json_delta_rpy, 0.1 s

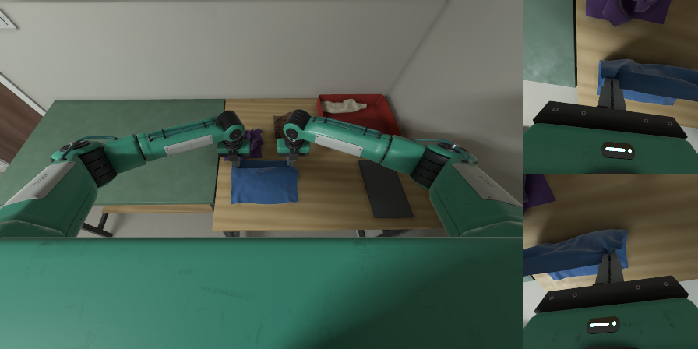R 570 -113 133, 0 -1 -100, 0 -100 1, 2. L 566 99 132, -1 1 -100, 1 -100 -2, 2. Base. Head 0 60. Camera 123 0 815, 50 0 -87, 0 -100 0

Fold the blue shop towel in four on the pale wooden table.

{"right": {"position": {"x": 4.0, "y": 0.1, "z": -7.7}}, "left": {"position": {"x": 3.9, "y": -0.2, "z": -8.1}, "grip": 0.01}}
